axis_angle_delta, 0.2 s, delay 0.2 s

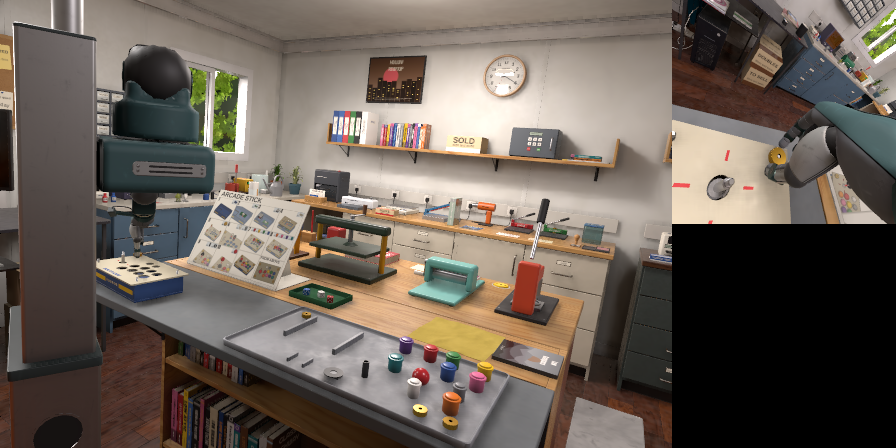R 160 636 77, 0 0 -100, 18 98 0, 17, tips 15 25 124, 15 69 125, 7 43 74. Base. Camera -138 -836 452, 58 80 -16, 82 -57 9

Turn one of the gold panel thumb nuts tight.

position: -1.3 -1.3 0.2; rotation: -0.04 -0.04 1.00 1.1; gripper: 1.6; thumb: 0.0 0.0 0.0; index: 0.0 0.0 0.0; middle: 0.0 0.0 0.0
base: 0.0 0.0 0.0
